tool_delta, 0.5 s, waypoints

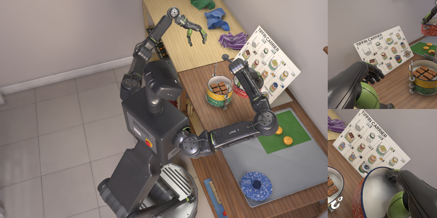R 372 1193 1056, -1 100 1, 83 0 56, 96, tips 12 -9 122, 21 117 117, 4 113 120, -12 117 115, -27 111 97. L 154 1218 1407, 19 89 -42, -98 18 -6, 60, tips 15 -9 125, 21 -85 125, 4 -84 125, -12 -85 122, -27 -87 109. Base. Camera 2286, -3 80 60, 100 4 0

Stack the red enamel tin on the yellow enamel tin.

R627496490499501502500t504486494i500500500m500505498r500502499l498504497 L500500500500500500500t500500500i500500500m500500500r500500500l500500500 B500500500
